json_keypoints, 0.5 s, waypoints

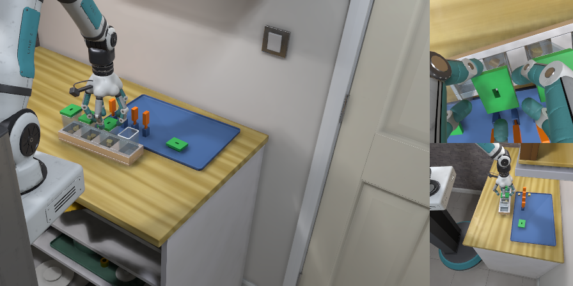R 517 60 123, -1 -2 -100, 97 24 -1, 64, tips 0 -45 146, 31 -11 146, 19 27 146, -26 34 147, -42 -14 147. Base. Camera -540 -639 894, 79 26 -56, 36 -93 8
{"arm": {"points": [517.8, 62.4, 242.7, 476.0, 49.9, 123.3, 557.9, 69.7, 122.3], "thumb": [0.0, -44.8, 146.4], "index": [30.8, -10.6, 146.4], "middle": [19.3, 26.7, 146.2], "ring": [-25.5, 34.2, 146.5], "little": [-42.2, -14.0, 146.8]}, "base": [0.0, 0.0, 0.000]}

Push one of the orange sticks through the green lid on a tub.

{"arm": {"points": [563.5, 83.9, 256.0, 538.4, 71.5, 136.3, 587.6, 92.6, 135.7], "thumb": [0.0, -24.9, 146.7], "index": [22.5, -7.5, 146.7], "middle": [13.3, 18.6, 146.6], "ring": [-14.4, 19.1, 146.7], "little": [-23.8, -8.2, 146.6]}}
